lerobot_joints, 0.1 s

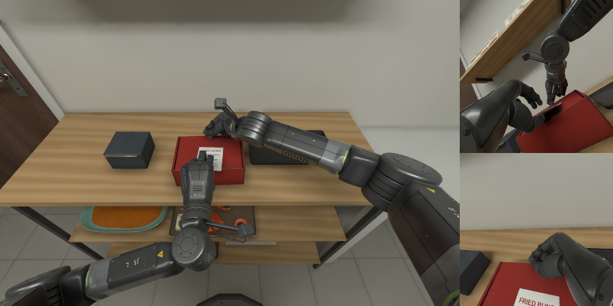R joints 68 20 -78 84 36 -42 99, 592 72 96, 10 71 -70, 99 -13 0, 0, tips 16 46 123, 24 51 126, 4 36 115, -10 43 56, -22 42 51. L joints 25 27 -69 125 -59 -79 75, 437 61 117, 84 3 -54, -54 -2 -84, 17, tips 15 -29 124, 24 -61 125, 6 -61 126, -10 -40 66, -21 -39 60. Torso joints 315. Base. Head 0 46. Camera 82 1 555, 68 0 -74, 0 -100 0
{"right_j1.pos": 68.3, "right_j2.pos": 20.5, "right_j3.pos": -78.4, "right_j4.pos": 84.1, "right_j5.pos": 36.0, "right_j6.pos": -41.9, "right_j7.pos": 99.2, "right_grip.pos": 0, "right_thumb_x.pos": 15.7, "right_thumb_y.pos": 46.4, "right_thumb_z.pos": 122.6, "right_index_x.pos": 23.7, "right_index_y.pos": 51.5, "right_index_z.pos": 125.8, "right_middle_x.pos": 4.3, "right_middle_y.pos": 36.2, "right_middle_z.pos": 115.1, "right_ring_x.pos": -10.0, "right_ring_y.pos": 43.1, "right_ring_z.pos": 56.0, "right_little_x.pos": -21.7, "right_little_y.pos": 42.3, "right_little_z.pos": 50.7, "left_j1.pos": 25.1, "left_j2.pos": 27.0, "left_j3.pos": -69.3, "left_j4.pos": 124.7, "left_j5.pos": -58.6, "left_j6.pos": -79.1, "left_j7.pos": 75.1, "left_grip.pos": 18, "left_thumb_x.pos": 14.5, "left_thumb_y.pos": -29.4, "left_thumb_z.pos": 124.1, "left_index_x.pos": 23.5, "left_index_y.pos": -61.0, "left_index_z.pos": 125.2, "left_middle_x.pos": 6.4, "left_middle_y.pos": -61.5, "left_middle_z.pos": 125.5, "left_ring_x.pos": -10.0, "left_ring_y.pos": -40.3, "left_ring_z.pos": 65.9, "left_little_x.pos": -21.1, "left_little_y.pos": -39.4, "left_little_z.pos": 59.5, "t1.pos": 314.6, "forward.pos": 0.0, "left.pos": 0.0, "turn_left.pos": 0.0, "pan.pos": 0.0, "tilt.pos": 46.0}

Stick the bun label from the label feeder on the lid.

{"right_j1.pos": 67.5, "right_j2.pos": 20.6, "right_j3.pos": -78.8, "right_j4.pos": 83.4, "right_j5.pos": 35.2, "right_j6.pos": -41.4, "right_j7.pos": 99.1, "right_grip.pos": 0, "right_thumb_x.pos": 17.8, "right_thumb_y.pos": 62.7, "right_thumb_z.pos": 115.0, "right_index_x.pos": 20.8, "right_index_y.pos": 40.7, "right_index_z.pos": 120.8, "right_middle_x.pos": 5.7, "right_middle_y.pos": 41.8, "right_middle_z.pos": 120.8, "right_ring_x.pos": -10.1, "right_ring_y.pos": 43.3, "right_ring_z.pos": 55.9, "right_little_x.pos": -21.3, "right_little_y.pos": 42.3, "right_little_z.pos": 50.5, "left_j1.pos": 25.2, "left_j2.pos": 27.1, "left_j3.pos": -69.1, "left_j4.pos": 124.4, "left_j5.pos": -58.4, "left_j6.pos": -78.8, "left_j7.pos": 75.3, "left_grip.pos": 16, "left_thumb_x.pos": 14.5, "left_thumb_y.pos": -30.1, "left_thumb_z.pos": 124.2, "left_index_x.pos": 23.5, "left_index_y.pos": -60.9, "left_index_z.pos": 125.2, "left_middle_x.pos": 6.4, "left_middle_y.pos": -61.4, "left_middle_z.pos": 125.6, "left_ring_x.pos": -10.0, "left_ring_y.pos": -40.1, "left_ring_z.pos": 65.7, "left_little_x.pos": -20.8, "left_little_y.pos": -39.5, "left_little_z.pos": 59.7, "t1.pos": 314.2, "forward.pos": 0.0, "left.pos": 0.2, "turn_left.pos": 0.0, "pan.pos": -0.2, "tilt.pos": 45.9}
